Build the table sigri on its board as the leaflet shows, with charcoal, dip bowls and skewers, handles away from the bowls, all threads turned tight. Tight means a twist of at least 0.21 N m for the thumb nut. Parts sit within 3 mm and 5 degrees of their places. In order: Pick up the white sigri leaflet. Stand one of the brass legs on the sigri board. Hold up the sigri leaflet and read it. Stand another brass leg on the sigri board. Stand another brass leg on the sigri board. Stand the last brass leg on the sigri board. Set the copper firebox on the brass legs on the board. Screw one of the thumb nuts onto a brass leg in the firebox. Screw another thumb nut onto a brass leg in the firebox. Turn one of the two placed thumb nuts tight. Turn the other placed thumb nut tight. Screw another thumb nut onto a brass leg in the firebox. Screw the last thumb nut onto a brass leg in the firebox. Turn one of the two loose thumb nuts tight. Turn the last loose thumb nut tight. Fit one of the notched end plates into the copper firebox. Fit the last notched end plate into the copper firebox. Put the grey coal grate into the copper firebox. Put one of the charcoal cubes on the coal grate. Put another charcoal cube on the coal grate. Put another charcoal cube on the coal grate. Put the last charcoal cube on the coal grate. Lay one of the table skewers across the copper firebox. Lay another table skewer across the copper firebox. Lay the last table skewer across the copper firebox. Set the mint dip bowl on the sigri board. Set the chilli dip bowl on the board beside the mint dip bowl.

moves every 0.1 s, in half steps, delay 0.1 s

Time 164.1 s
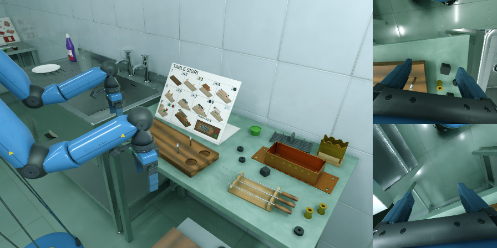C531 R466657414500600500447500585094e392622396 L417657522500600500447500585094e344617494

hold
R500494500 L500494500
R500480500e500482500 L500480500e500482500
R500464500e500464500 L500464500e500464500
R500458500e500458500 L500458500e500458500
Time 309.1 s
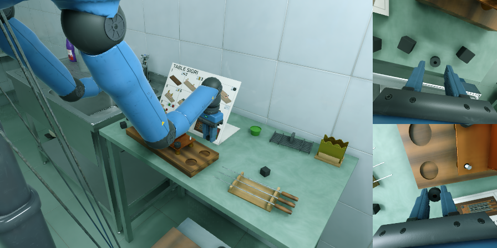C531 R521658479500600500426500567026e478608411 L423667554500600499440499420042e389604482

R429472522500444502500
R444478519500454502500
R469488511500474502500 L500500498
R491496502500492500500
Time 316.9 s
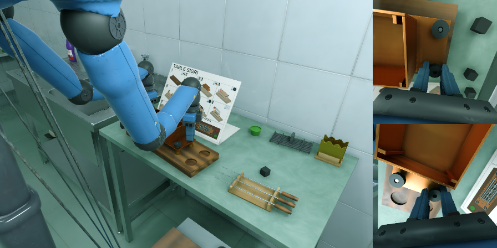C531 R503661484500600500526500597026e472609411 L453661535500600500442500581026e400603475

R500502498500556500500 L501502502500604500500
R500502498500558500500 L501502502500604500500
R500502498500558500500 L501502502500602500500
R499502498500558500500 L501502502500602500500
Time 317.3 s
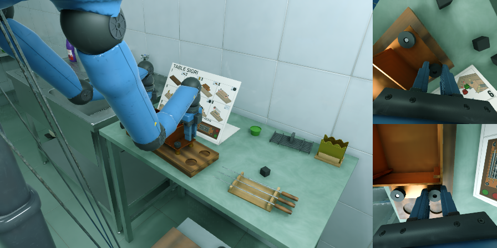C531 R503661484500600500565500576026e472609411 L453661535500600500517500599026e400603475

R499502498500558500500 L502502500500602502500
R499502498500556500500 L502502500500604502500
R499502498500556500500 L502502500498604500500
R499502498500558500500 L502502500498602500500
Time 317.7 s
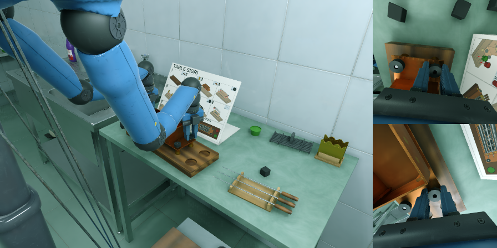C531 R503661484500600500591500541026e472609411 L453661535500600500582500557026e400603475

R499502498500558500500 L502502500500602500500
R499502498498556500500 L502502500500602500500
R499502498498556500500 L502502500500602500500
R499502498500554500510 L502502500500596502510
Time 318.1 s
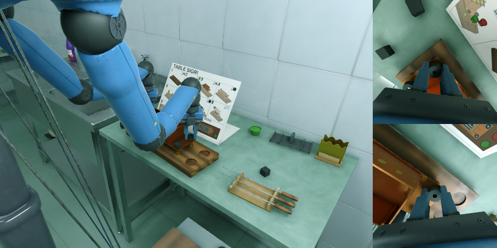C531 R503661484500600500600500498026e472609411 L453661535500600500599500483026e400603475

R499502498500532500509 L500502500500560502509
R499502498498510500500
hold
L500502500500500500500
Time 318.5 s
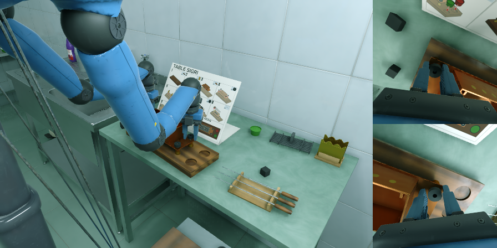C531 R503661484500600500598500478035e471609411 L453661535499600500586500449033e400603475

hold
R500498502500492500500 L500498500500494500500
R500498500500456500500 L500498500500462500500
R500498500500418500500 L500500500500426500500
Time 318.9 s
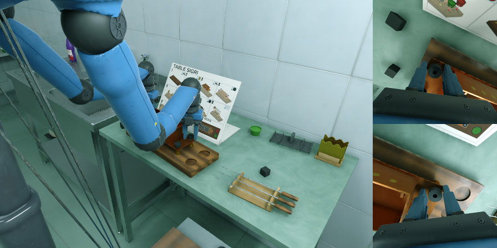C531 R503661484500600500599500485035e471609411 L453661535499600500589500454035e400603475

R500500500500402500500 L500500500500412500500
R500500500500400500500 L500498498500410500500
R500500500500400500500 L500498498500408500500
R500498500500398500500 L500500500502410500500
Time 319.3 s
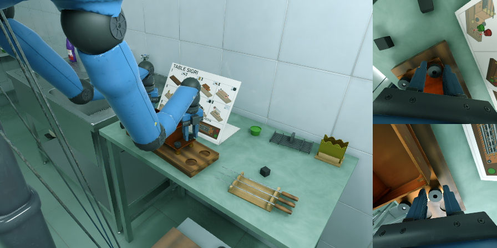C531 R503661484500600500583500556035e471609411 L453661535500600499598501520035e400603475

R500498498500398502500 L500500500502410500500
R500500498500400502500 L500500500500410500500
R500500500500400500500 L500500500500410500500
R500500500500398500500 L500500500500408500500
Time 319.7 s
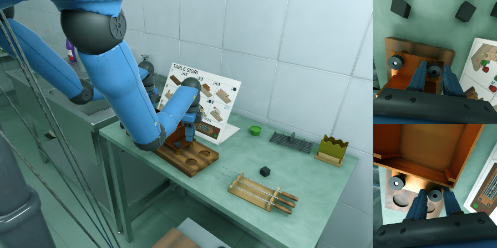C531 R503661484500600500519500598035e472609411 L453661535500600500562501578035e400603475

R500500500500398500500 L498500500500408500500
R500500500500400500500 L498498500500410500500
R498500500500400500500 L500498500500410500500
R498498500500398500500 L500500498500410500500
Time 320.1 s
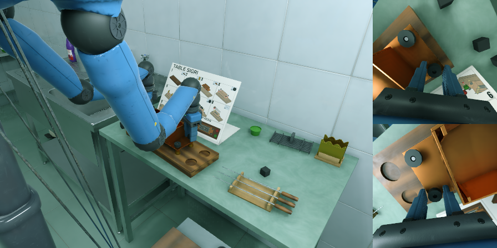C531 R503661484500600500444500583035e471609411 L453661535500600500496500600035e400603475

R500498500500398502500 L500500498500410500500
R500500500500400502500 L500500500500410500500
R500500500500400500500 L500500500500408500500
R500500498500398500500 L500498500500408500500
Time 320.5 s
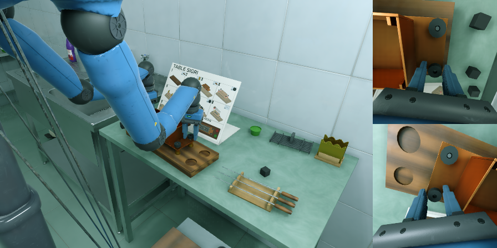C531 R503661484500600500402500519035e472609411 L453661535500600499433500574035e400603475

R500500500500398500500 L500498500500410500500
R500500500500400500500 L500500500500410500500
R500498500500400500500 L498500500502410500500
R500498500500398500500 L500498500502410500500
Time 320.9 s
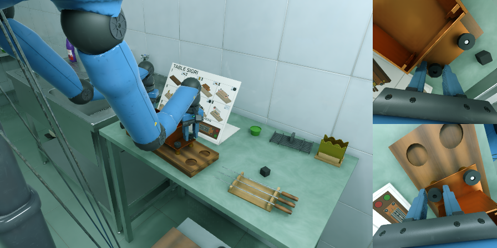C531 R503661484500600500417500444035e472609411 L453661535500600499401500513035e400603475

R500500500500398500500 L500500498500410500500
R500500500500398500500 L500500500500408500500
R500500500500400500500 L500500500500408500500
R498498500500400500500 L500498500500410500500
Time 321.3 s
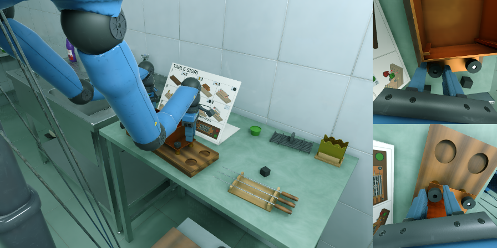C531 R504661484500600499481499402035e472609411 L453661535499600500416499445035e400603475

R499498498500398500500 L498498500500410500500
R500500498500398500500 L498500500500408500500
R500500500500400500500 L500500500502410500500
R500500500500406500500 L500498500502416500500
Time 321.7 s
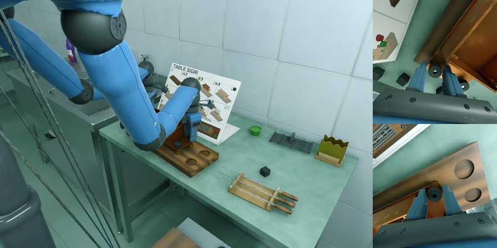C531 R503661484500600499555499417035e471609411 L453661535499600499472499404035e400603475

R500500500500442500500 L500500500500448500500
R500500500500482502500 L500500500
L500498500500498500500
R500498500500500500480 L500498500500500500480
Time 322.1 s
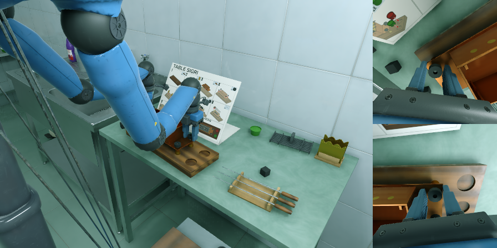C531 R503661484500600499581500441035e472609411 L453661535499600499503499400035e401603476

hold
hold
hold
hold
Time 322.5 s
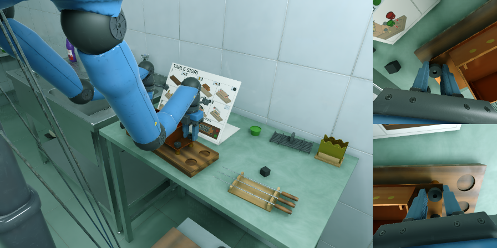C531 R503661484500600499581500441029e472609411 L453661535499600499503499400027e401603476

hold
hold
hold
R500500500500544500500 L500500500502538500500
R500500500500588500500 L500500500500578498500
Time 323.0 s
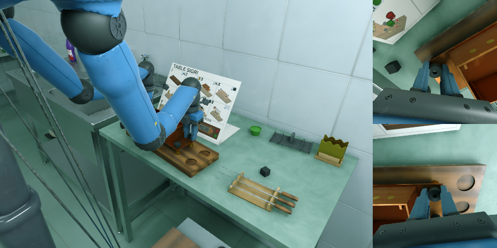C531 R503661484500600499578500437027e472609411 L453661535499600499499499400026e401603476

R500500500500600500500 L500500502500590498500
R500500500500600498500 L500500502500590500500
R500500500500600498500 L500500502500590500500
R500500500500602500500 L500500502500592500500
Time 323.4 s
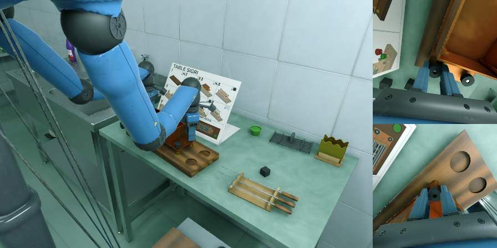C531 R503661484500600500513500401027e472609411 L453661535499600499435499424026e401603475

R500500500500602500500 L500500502500592500500
R500500500500602500500 L500500502500590500500
R500500500500600500500 L500500502498590500500
R500500500500600500500 L500500502498592500500
